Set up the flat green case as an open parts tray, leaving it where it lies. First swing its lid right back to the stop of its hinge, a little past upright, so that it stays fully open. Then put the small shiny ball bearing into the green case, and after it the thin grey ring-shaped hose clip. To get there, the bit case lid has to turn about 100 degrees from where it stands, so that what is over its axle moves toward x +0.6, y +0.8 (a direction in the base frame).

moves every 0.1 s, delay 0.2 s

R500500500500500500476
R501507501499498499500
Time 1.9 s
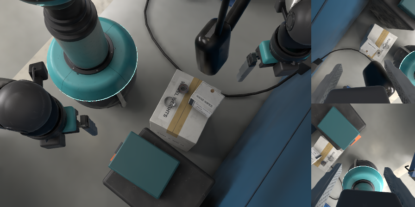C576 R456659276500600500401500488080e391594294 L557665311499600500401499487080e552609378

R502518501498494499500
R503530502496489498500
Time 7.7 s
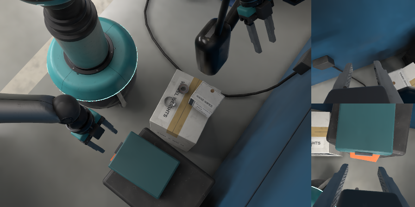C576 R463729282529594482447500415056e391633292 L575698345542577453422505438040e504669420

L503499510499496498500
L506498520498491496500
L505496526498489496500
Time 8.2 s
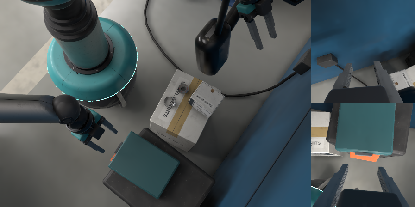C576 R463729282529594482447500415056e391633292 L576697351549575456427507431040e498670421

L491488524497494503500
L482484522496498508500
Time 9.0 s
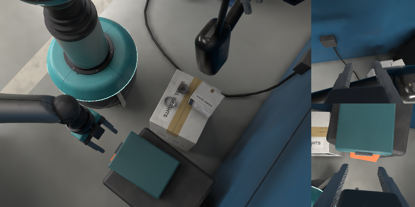C576 R463729282529594482447500415056e391633292 L561683370535580451434484427047e488663431

L465493497496503519500
L468498493496501520500
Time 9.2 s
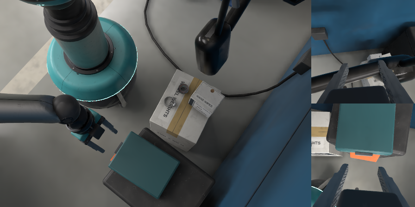C576 R463729283529594482447500415056e391633292 L552679371524581447435473429065e487663431

L469502490497501520500
L469504488497501520500
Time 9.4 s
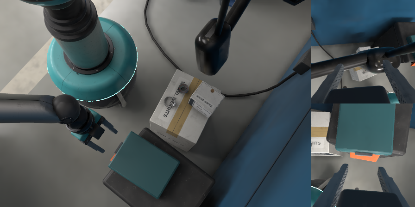C576 R463729282529594482447500415056e391633292 L545678370511582444438462431080e488661432

L469504486497501519500
L469505485496501519500
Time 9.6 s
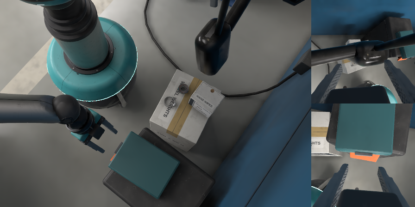C576 R463729282529594482447500415056e391633292 L538678368499582442445451432080e489661433

L469505485496500519500e498500500
L469505485497500520500
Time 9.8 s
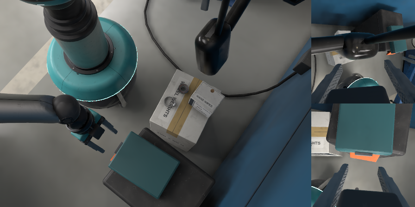C576 R463729282529594482447500415056e391633292 L531679364487579440452442434080e488662432

L469504486497501520500
L469504486497501519500
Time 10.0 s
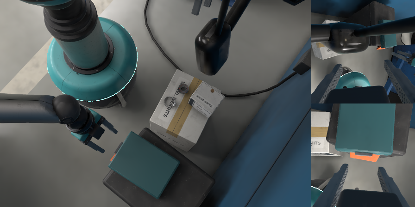C576 R463729283529594482447500415056e391633292 L524680361476575438461434436080e488661432

R500500500 L469504486497500519500
L470503485496500519500
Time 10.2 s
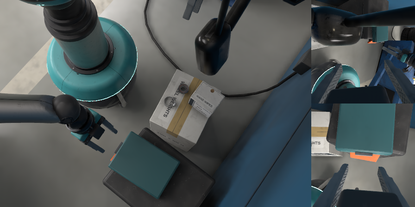C576 R463729282529594482447500415056e391633292 L518681358465569437471428438080e487663432

L471503485496500519500
L471503486497501519500
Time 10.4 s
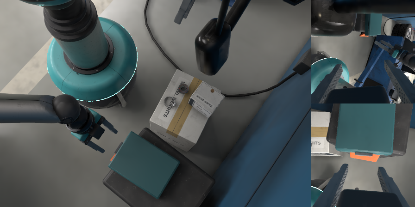C576 R463729282529594482447500415056e391633292 L511682355455562435482423439080e485665430

L472504485497501519500e489511489
L474504485497500519500e488513487
